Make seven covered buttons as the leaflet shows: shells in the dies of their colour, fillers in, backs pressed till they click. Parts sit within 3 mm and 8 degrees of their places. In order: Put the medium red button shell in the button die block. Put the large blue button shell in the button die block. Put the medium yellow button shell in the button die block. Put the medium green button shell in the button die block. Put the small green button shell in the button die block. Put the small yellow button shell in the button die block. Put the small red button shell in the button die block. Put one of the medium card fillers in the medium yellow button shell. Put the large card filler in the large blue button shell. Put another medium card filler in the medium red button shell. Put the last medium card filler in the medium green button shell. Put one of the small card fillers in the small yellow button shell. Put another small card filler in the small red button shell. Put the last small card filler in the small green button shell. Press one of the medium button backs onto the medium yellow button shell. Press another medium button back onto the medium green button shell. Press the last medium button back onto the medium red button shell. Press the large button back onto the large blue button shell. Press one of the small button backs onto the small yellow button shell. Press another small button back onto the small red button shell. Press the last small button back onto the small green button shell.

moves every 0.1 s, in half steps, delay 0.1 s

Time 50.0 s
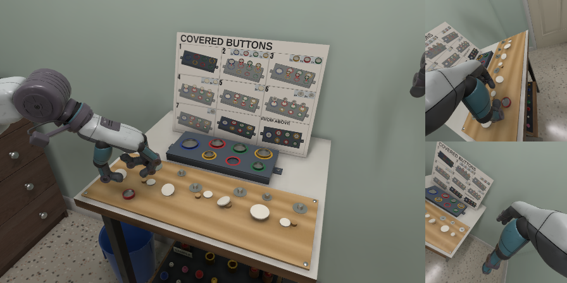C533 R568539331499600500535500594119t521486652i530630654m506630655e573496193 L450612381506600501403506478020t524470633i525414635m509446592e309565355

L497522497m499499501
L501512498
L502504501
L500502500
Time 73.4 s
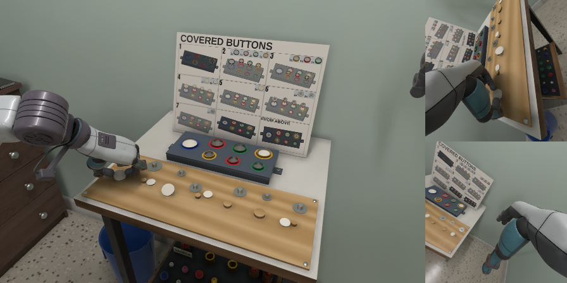C533 R568539331500600500535500594119t521486652i530630654m506630655e573496193 L440618398483589542403492477012t524466634i526422636m509446593e311559356

Lt500498498i501504498m500501496
L500500500
L502488496496502498500t500496498i501505498m500500496
L507474490492506499500m500500496
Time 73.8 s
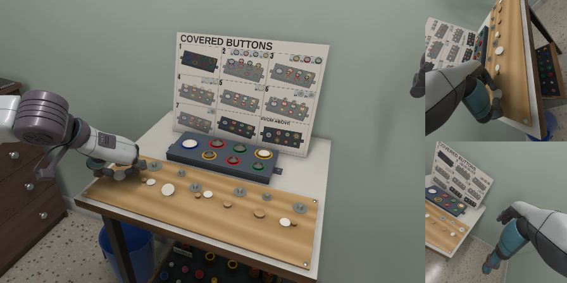C533 R568539331500600500535500594119t521486652i530630654m506630655e573496193 L440618398484590541403492478011t524466634i526422636m509446589e311558356

L518454488488510497500m500500496
L536446492484512497500m500500496e524472515
L563456516484512497500e555476530
L586478539484512497500m500499497e580488541
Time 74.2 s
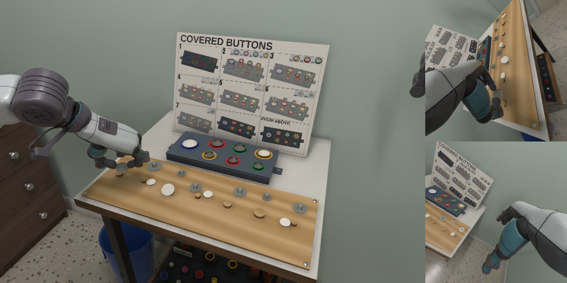C533 R568539331500600500535500594119t521486652i530630654m506630655e573496193 L447608397488594533401493486011t524466634i526422636m509446584e316554359

L598494555483512495500e597500544
L599498558483512495500
L597498559485512496500
L596500556485512496500
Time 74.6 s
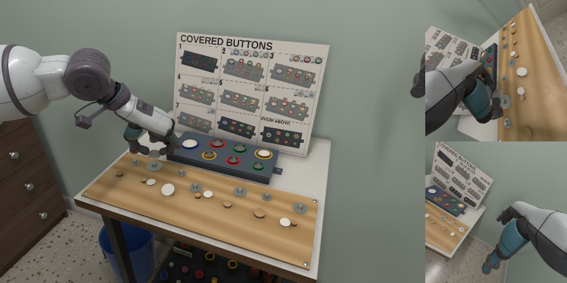C533 R568539331500600500535500594119t521486652i530630654m506630655e573495193 L467607408493597522400494495012t524466634i526422636m509445582e336555367

L597502559485512496500e610516527
L597502559485512494500e614516523
L597500559487512494500e621518517
L593500557486512496500e628516511
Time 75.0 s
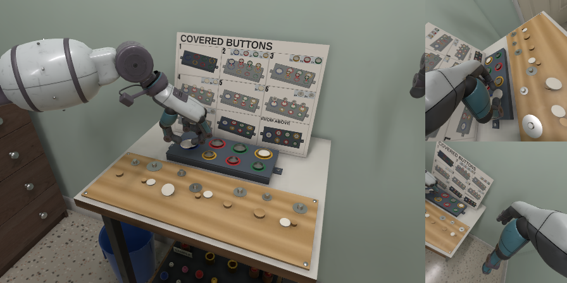C533 R568539331500600500535500594119t521486652i530630654m506630655e573496193 L487608420497599511400497504012t524466634i526422636m509445582e360558372

L585508551486512496500
L571512543486512496500
L547520529489510495500
L526522515493506497500
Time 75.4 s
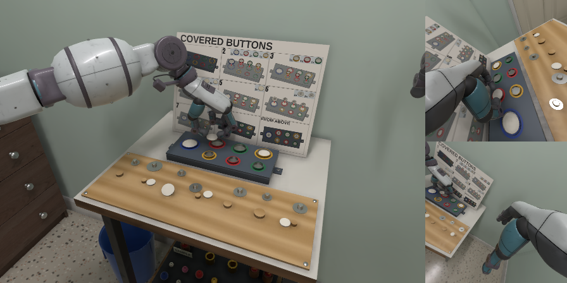C533 R569539331500600500535500594119t521486652i530630654m506630655e573496193 L502610428501600500401501513012t524466634i526422636m509445582e384562372

L508518508
L503508503
L497504501
hold
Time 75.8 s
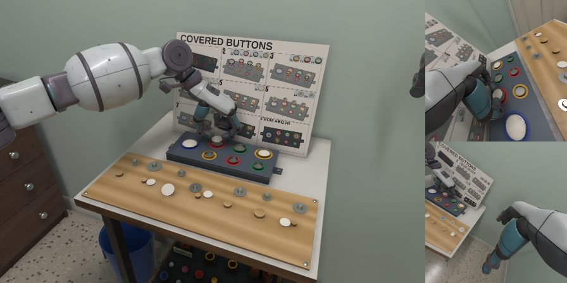C533 R568539331500600500535500594119t521486652i530630654m506630655e573496193 L503612429501600499401501514012t524466634i526422636m509445582e387564372

hold
hold
L500504500505500498500
L503506499511500496500
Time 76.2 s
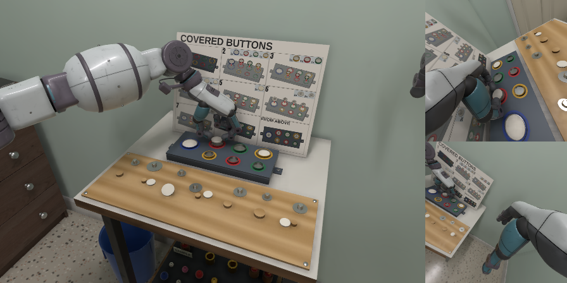C533 R568539331500600500535500594119t521486652i530630654m506630655e573496193 L503613429502600500401501514012t524466634i526422636m509445582e386565372

L501508498512500497500
L501508498512500497500
hold
L501506498
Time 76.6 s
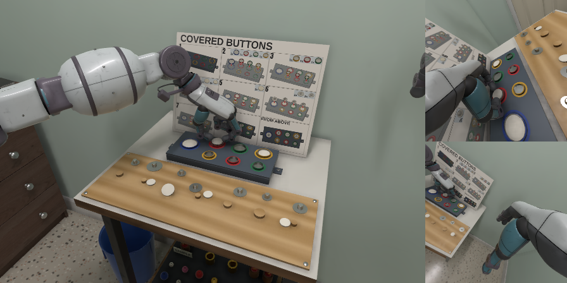C533 R568539331499600500535500594119t521486652i530630654m506630655e573496193 L503614429504600508401502514012t524466634i526422636m509445582e382566372

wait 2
L500502500
hold
Lt500497499i501504498m500500499
L500502500500498500500t500499500i500502500
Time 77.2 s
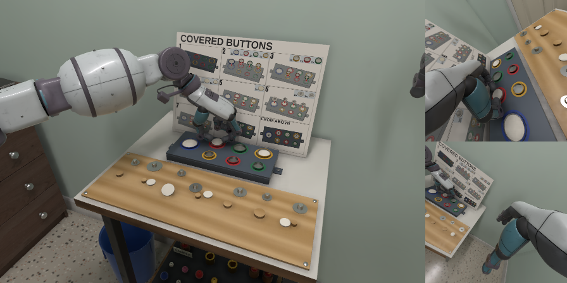C533 R568539331500600500535500594119t521486652i530630654m506630655e573496193 L503614429504600508401503514012t524466634i526422636m509445582e382566372

L500500500503496499500t500501500i500499500m500500501
L499488497504496500500m500500501e485486500
L495476491507496499500t500501500i500498500e475478502
L483468473510496498500t500503500i499495500m500500503e446474503
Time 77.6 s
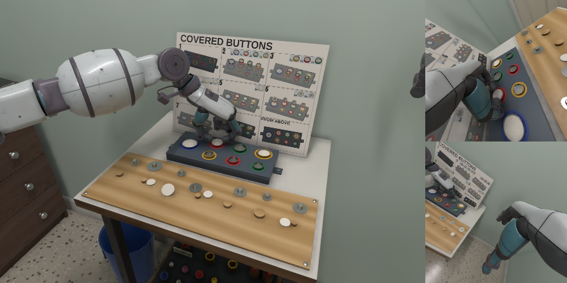C533 R568539331500600500535500594119t521486652i530630654m506630655e573496193 L503613428504599510401503512013t524467634i526421636m509445582e379563372

L467472451512496497500t500505500i499493500m500501506
L452480429513498495500t500508499i499491499m500500507
L445490415511498494500t500506500i499493499m500500507
L443498410511498496500t500503499e396488488
